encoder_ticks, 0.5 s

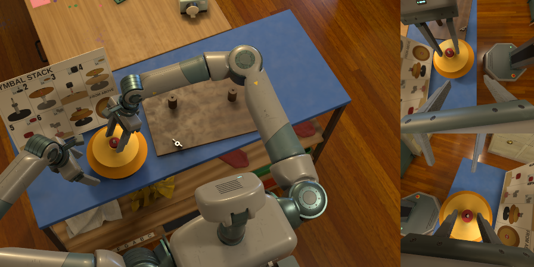R joints 102 7 -100 90 -71 60 -21, 563 160 153, -6 37 -93, 99 17 0, 59. L joints 128 65 -122 125 113 -66 152, 484 276 202, 6 -34 -94, -99 -17 0, 100. Torso joints 624. Base. Camera -245 254 1719, 41 -21 -89, -41 -91 2
3203,2132,907,3076,1241,2734,1806,59,3509,2788,656,3468,3338,1299,3774,100,624,0,0,2048

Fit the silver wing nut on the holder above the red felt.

3232,2162,918,3102,1260,2770,1796,64,3533,2863,654,3493,3334,1249,3747,100,624,0,0,2048
